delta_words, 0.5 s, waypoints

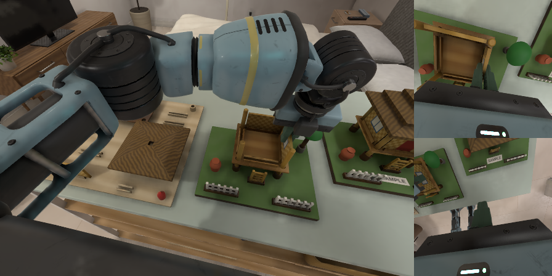R 403 179 146, 1 100 0, 98 -1 -21, 0. L 199 345 280, 3 99 15, 98 0 -21, 5. Base. Head 11 51. Camera 459, 0 78 63, 100 0 0

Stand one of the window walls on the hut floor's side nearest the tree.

R open 1 L down 6 close 5 B500500500
